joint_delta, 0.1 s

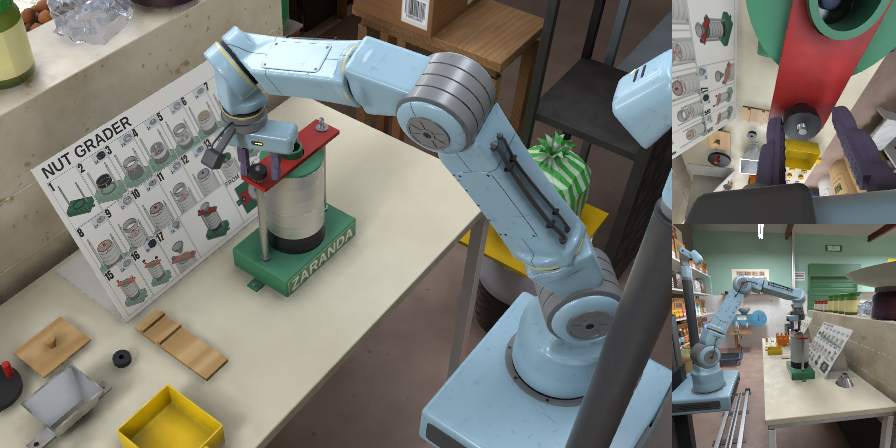R joints -42 30 -36 83 -7 87 42, 566 168 253, 0 1 -100, -90 -44 0, 39. Torso joints 503. Base. Camera -158 844 1091, 45 -55 -70, -78 -63 0

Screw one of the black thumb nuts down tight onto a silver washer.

R501500500500500500499461 B500500500
